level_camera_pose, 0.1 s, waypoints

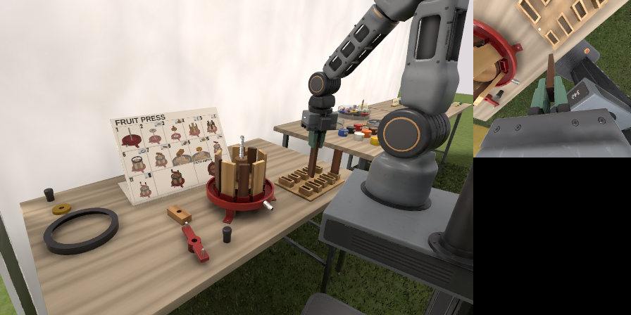R 265 278 810, 1 100 1, 99 -1 16, 11. Base. Camera 500, 1 38 92, 100 -3 0
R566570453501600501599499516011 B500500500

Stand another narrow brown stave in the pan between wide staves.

R542570446500600500600500494006
